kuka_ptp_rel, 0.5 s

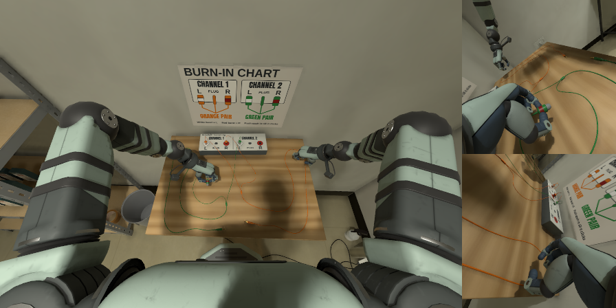R joints 101 26 -12 77 -43 -8 -76, 527 -318 37, 12 -8 -99, 53 84 0, 13, tips 14 22 91, 14 57 92, 5 36 62, -9 34 55. L joints 100 14 12 87 -26 -29 -82, 425 94 41, -25 -5 -97, -4 100 -4, 4, tips 15 -27 90, 15 -49 91, 6 -37 55, -8 -35 49. Torso joints 805. Base. Head 0 57. Camera 126 0 724, 54 0 -84, 0 -100 0

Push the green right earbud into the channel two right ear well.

R: PTP_REL {A1 0.13, A2 -0.05, A3 -0.04, A4 0.09, A5 0.03, A6 -0.03, A7 0.04}
R: GRIP(13.2)
L: PTP_REL {A1 4.50, A2 -5.41, A3 2.98, A4 3.40, A5 -0.59, A6 15.36, A7 -8.81}
L: GRIP(0.0)
